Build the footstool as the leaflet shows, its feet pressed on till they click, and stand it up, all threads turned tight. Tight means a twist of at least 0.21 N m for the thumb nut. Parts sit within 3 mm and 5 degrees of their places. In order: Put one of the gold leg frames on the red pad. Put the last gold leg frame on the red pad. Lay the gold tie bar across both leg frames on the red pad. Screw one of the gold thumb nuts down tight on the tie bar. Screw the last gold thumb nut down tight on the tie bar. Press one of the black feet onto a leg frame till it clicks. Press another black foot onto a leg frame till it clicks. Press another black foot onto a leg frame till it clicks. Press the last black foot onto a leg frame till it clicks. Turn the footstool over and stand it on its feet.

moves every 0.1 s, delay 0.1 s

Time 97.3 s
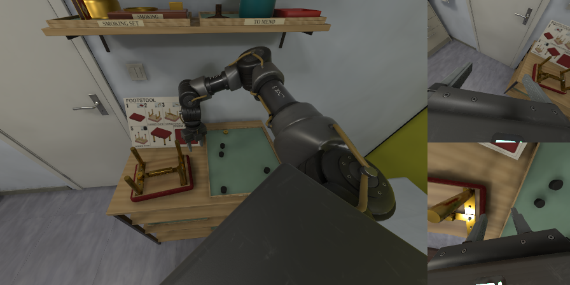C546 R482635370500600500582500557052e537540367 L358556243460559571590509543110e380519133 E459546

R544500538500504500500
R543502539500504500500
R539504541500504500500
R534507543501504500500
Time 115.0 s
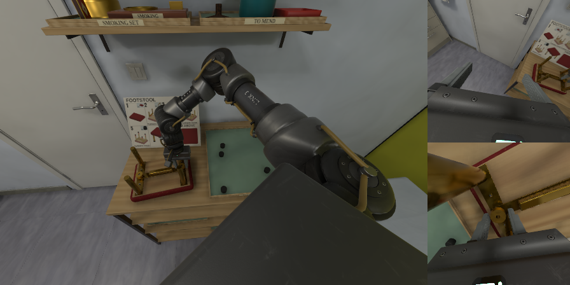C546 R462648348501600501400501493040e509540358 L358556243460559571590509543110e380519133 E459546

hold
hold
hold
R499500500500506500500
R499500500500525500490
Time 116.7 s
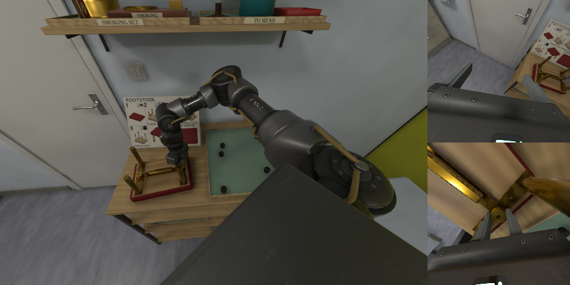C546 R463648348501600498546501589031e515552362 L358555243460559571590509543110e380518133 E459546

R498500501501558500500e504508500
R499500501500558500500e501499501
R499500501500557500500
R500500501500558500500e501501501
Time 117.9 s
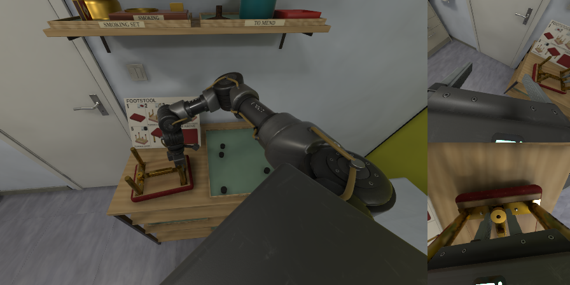C546 R462649348499600501525501403031e517556362 L358557243460559571590509543110e380519133 E459546

R502500500500557500500e497498500
R503500499500557500500
R503500499499551500500e500504501
R502500499499533500500
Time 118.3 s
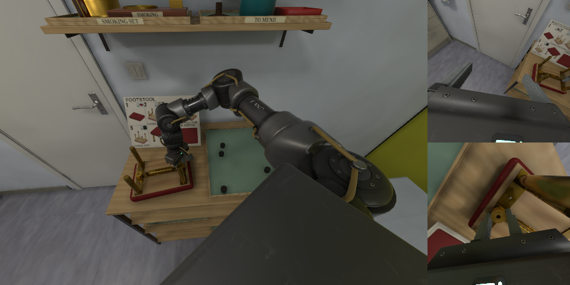C546 R462647348499600502448501415031e516554362 L358555243460559571590509543110e381518133 E459546

hold
hold
R501500499500500500510
R502500499500500500509
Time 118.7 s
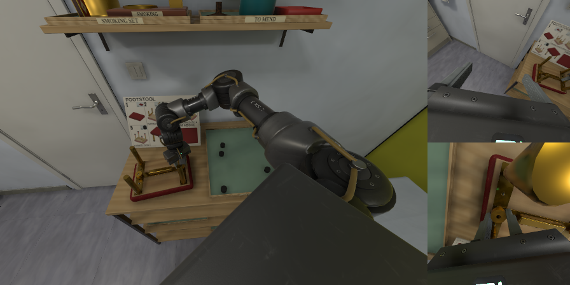C546 R462647348500600502425501434031e516554362 L358554243460559571590509543110e381518133 E459546

hold
hold
hold
R499500500500485500500
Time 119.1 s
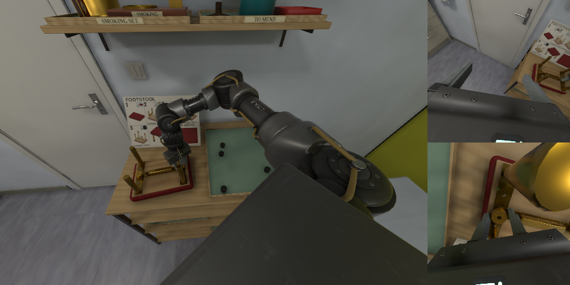C546 R462647348500600502425501434040e516555362 L358554243460559571590509543110e381518133 E459546

R499500500500464500500
R500500500500448500500
R501500500500444500500e498489500
R500500500500443500500
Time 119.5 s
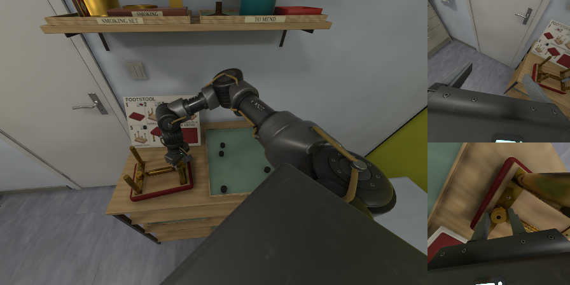C546 R462647348499600501459501409040e516553362 L358555243460559571590509543110e381518133 E459546

R500499500500442500500
R500500499500441499500
R500499499500442500500e496488498
R500500500500443500500
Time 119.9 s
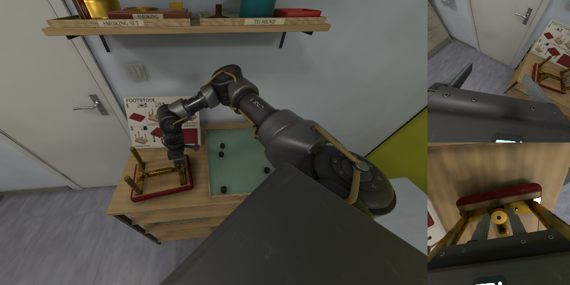C546 R462649348499600500538501407040e515550362 L358556243460559571590509543110e380519133 E459546

R501500500500443500500
R500499500500442500500e495487497
R500500499500442500500
R500500500500442500500
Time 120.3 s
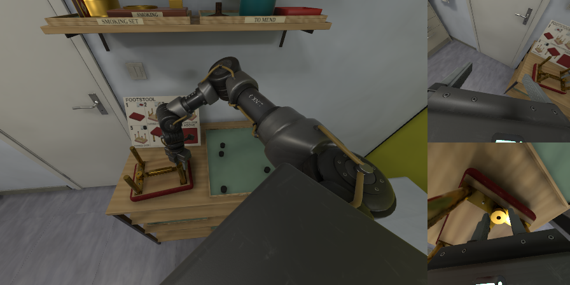C546 R462647348499600499593501463040e513544361 L358554243460559571590509543110e381518133 E459546

R500499500500442500500
R500500500500442501500e498497499
R501500500500442501500
R501500500500443500500e501502501
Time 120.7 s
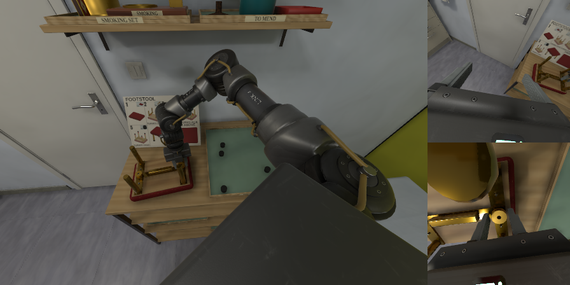C546 R462647348500600499591501542040e511541359 L358554243460559571590509543110e381518133 E459546

R501500500500442500500
R500500500500443500500e498502499
R500500500500443500500
R500500500500442500500e498500499
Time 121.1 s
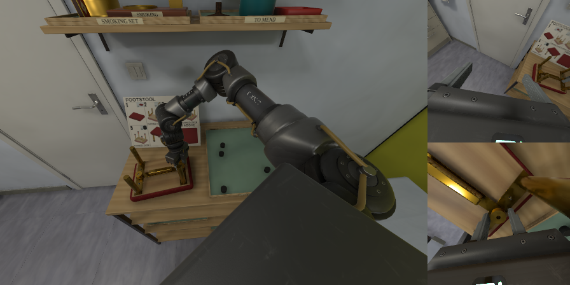C546 R462647348500600499532501595040e510541359 L358555243460559571590509543110e381518133 E459546

R500499500500442500500e498500499
R500500500500442500500e501503501
R500500500500442500500
R501500501500443500500e500498500
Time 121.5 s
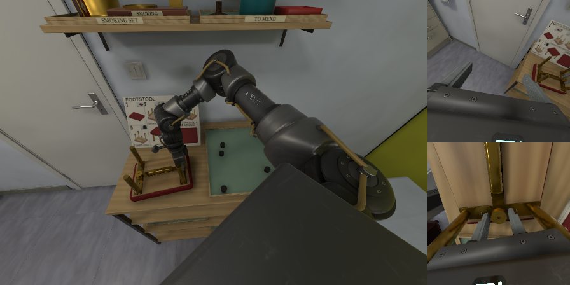C546 R462647348501600500453501588040e510541359 L358554243460559571590509543110e381518133 E459546

R501500500500442500500e500501500
R500500500500443500500
R500500500500442500500
R500499501500457500500
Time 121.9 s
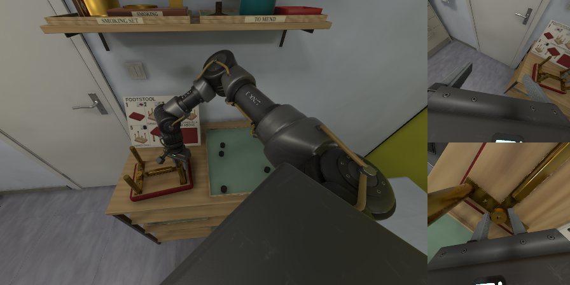C546 R462647348501600501404501527040e509541359 L358554243460559571590509543110e381518133 E459546

R500500500500478500500
hold
R500500500500499500485
hold
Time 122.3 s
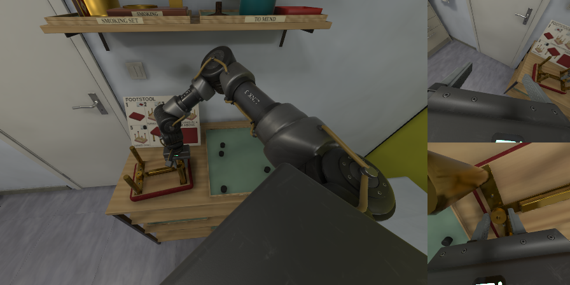C546 R462647348501600501401501488040e508538358 L358554243460559571590509543110e381518133 E459546

hold
hold
R500500500500501500500
R500500500500515500500
R500500500500536500490
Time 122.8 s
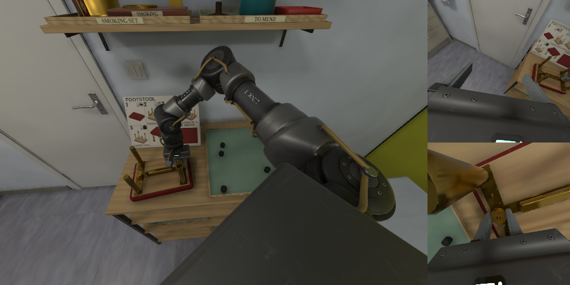C546 R462647348501600501401501488031e508538358 L358554243460559571590509543110e381518133 E459546

R500500500500551500500
R500500500500556500500
R500500500500557500500
R500500500500557500500
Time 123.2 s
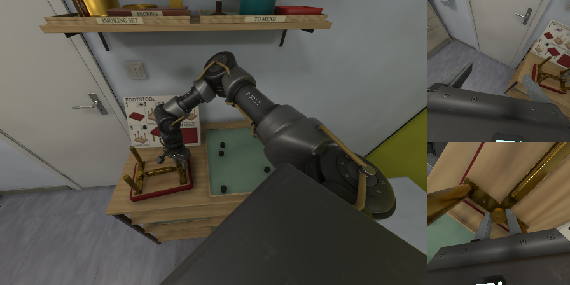C546 R462647348501600500412501547031e510542359 L358554243460559571590509543110e381518133 E459546

R500500500500556500500
R500500500500557500500
R500500500500557500500e506509504
R500500500500557500500
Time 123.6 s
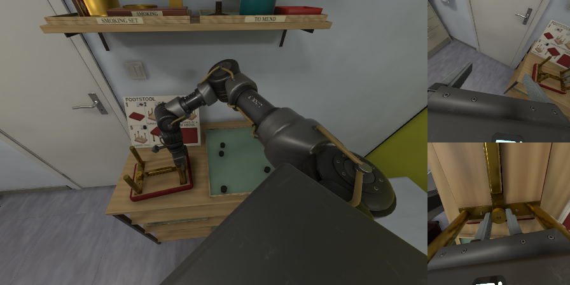C546 R462647348501600500473501596031e513548361 L358554243460559571590509543110e381518133 E459546

R500500500500557500500
R500500500500557500500
R500500500500557500500
R500500500500557500500e503508502
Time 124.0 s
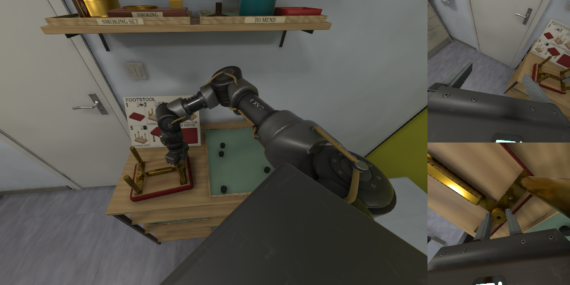C546 R462648348501600499550501586031e515552362 L358555243460559571590509543110e381518133 E459546

R500500500500557500500
R500500500500557500500e500499501
R500500500500557500500
R500500500500557500500e500500500
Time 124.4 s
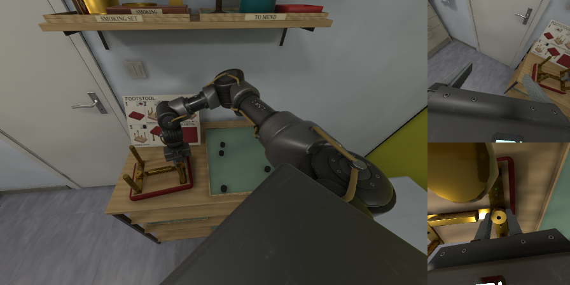C546 R462646348500600499597501524031e517553362 L358553243460559571590509543110e381517133 E459546

R500500500500558500500e501499500
R500500500500557500500
R500500500500557500500e499499500
R500500500500557500500e497497500
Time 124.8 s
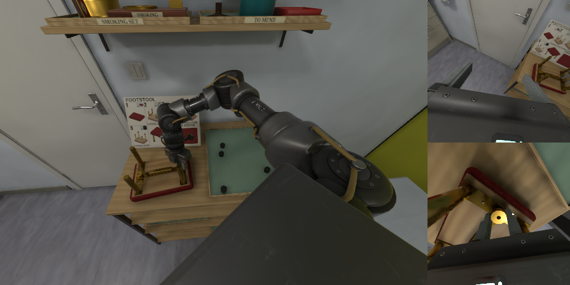C546 R462648348499600500585501447031e517555362 L358555243460559571590509543110e381518133 E459546

R500500500500558500500
R500500500500557500500e498498499 Le500501500
R500500500500557500500
R500500500500557500500e497498499
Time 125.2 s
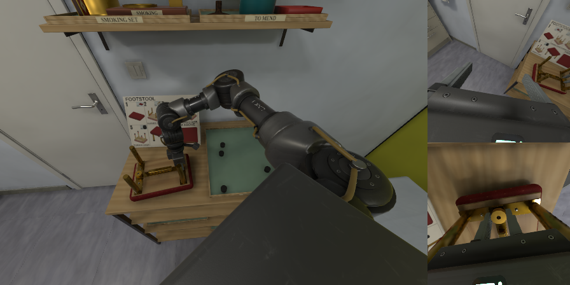C546 R462647348499600501521501402031e516554362 L358554243460559571590509543110e381518133 E459546

R500500500500558500500e498496499
R500500500500557500500
R500500500500543500500
R500500500500521500500
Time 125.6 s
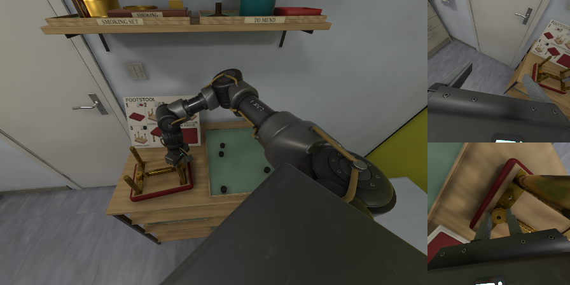C546 R462648348500600501444501417031e515554362 L358555243460559571590509543110e381518133 E459546

R500500500500506500500
hold
hold
R500500500500500500510
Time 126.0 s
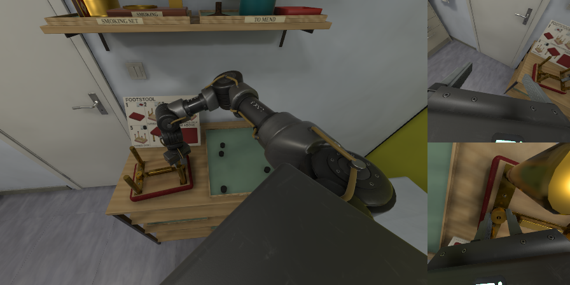C546 R462648348500600501429501430031e516555362 L358555243460559571590509543110e381518133 E459546

R500500500500500500509
hold
hold
R500500500500495500500
R500500500500475500500e498494500
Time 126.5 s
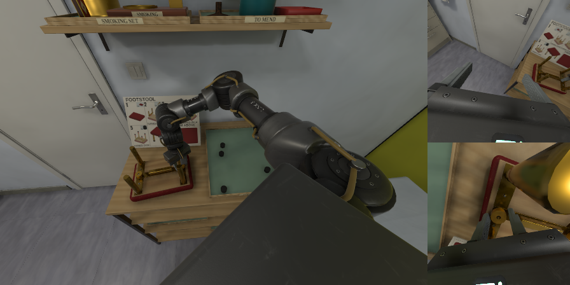C546 R462648348500600501429501430040e516555362 L358555243460559571590509543110e381518133 E459546

R500499500500455500500
R500499500500445500500
R500500500500443500500e498489500
R500500500500443500500
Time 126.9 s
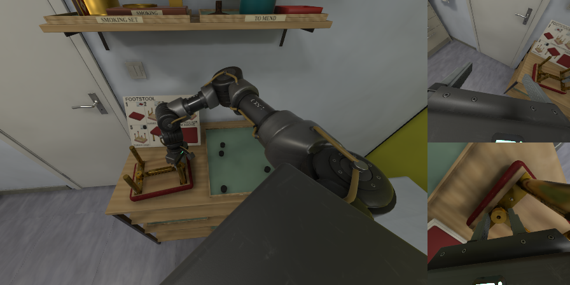C546 R462647348499600501473501404040e515552362 L358554243460559571590509543110e381518133 E459546

R500500500500443500500
R501500500500443500500e498489499
R501500500500443500500
R500500499500443500500
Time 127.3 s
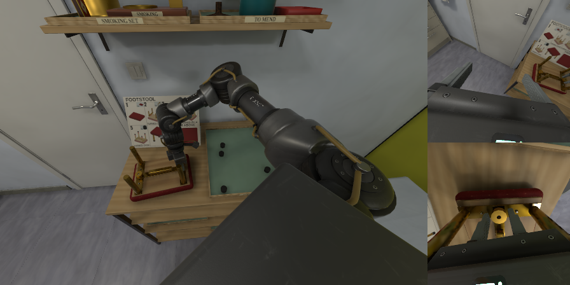C546 R462648348499600500551501414040e514548361 L358555243460559571590509543110e381518133 E459546

R500500499500443500500e496488498
R500500500500443500500
R500499501500443500500
R501500500500443500500
